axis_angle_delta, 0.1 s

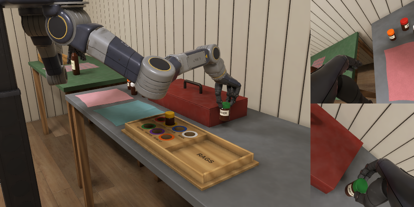R 622 -319 111, 0 0 -100, 100 3 0, 29, tips 15 25 124, 23 69 125, 6 70 125, -10 41 57, -21 41 52. L 334 558 208, 0 0 -100, -92 -39 0, 96, tips 15 12 123, 21 -106 124, 4 -106 125, -13 -107 122, -28 -104 102. Base. Camera -177 -1068 474, 51 80 -32, 84 -55 -4

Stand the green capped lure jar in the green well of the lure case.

right position: -2.7 1.6 4.4; rotation: -0.01 0.01 1.00 5.3; gripper: 1.4; thumb: 0.3 2.8 -0.9; index: -0.2 -1.5 -0.4; middle: 0.0 -1.5 -0.5; ring: -0.1 0.1 -0.2; little: 0.0 0.0 -0.1
left position: -0.1 0.0 0.0
base: 0.0 0.0 0.0
